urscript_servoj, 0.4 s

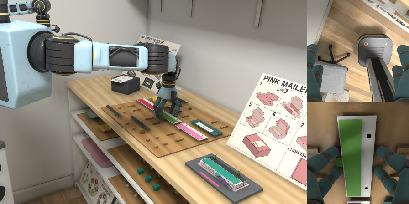R joints 85 45 -104 65 94 -72 50, 567 -333 22, 0 0 -100, 87 -49 0, 55, tips 19 -36 131, 19 35 131, -19 35 131, -19 -35 131. L joints 109 60 -93 116 -76 98 -33, 416 223 237, 0 0 -100, 0 -100 0, 112, tips 19 66 131, 19 -66 131, -19 -66 131, -19 66 131. Torso joints 671. Base. Camera -509 -827 538, 83 43 -36, 48 -88 4
servoj([1.4785, 0.7771, -1.8123, 1.1372, 1.6445, -1.2634, 0.8737]) # right
rq_move(130) # right
set_thumb([0.019, -0.036, 0.131]) # right
set_index([0.019, 0.035, 0.131]) # right
set_middle([-0.019, 0.035, 0.131]) # right
set_ring([-0.019, -0.035, 0.131]) # right
servoj([1.8974, 1.0433, -1.6221, 2.0188, -1.3222, 1.7063, -0.5819]) # left
rq_move(0) # left
set_thumb([0.019, 0.066, 0.131]) # left
set_index([0.019, -0.066, 0.131]) # left
set_middle([-0.019, -0.066, 0.131]) # left
set_ring([-0.019, 0.066, 0.131]) # left
set_torso([0.671])
set_base([0.000, 0.000, 0.0000])

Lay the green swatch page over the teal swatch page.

servoj([1.4789, 0.7777, -1.8129, 1.1385, 1.6445, -1.2628, 0.8745]) # right
rq_move(147) # right
set_thumb([0.019, -0.031, 0.131]) # right
set_index([0.019, 0.030, 0.131]) # right
set_middle([-0.019, 0.030, 0.131]) # right
set_ring([-0.019, -0.030, 0.130]) # right
set_base([0.000, 0.000, -0.0002])
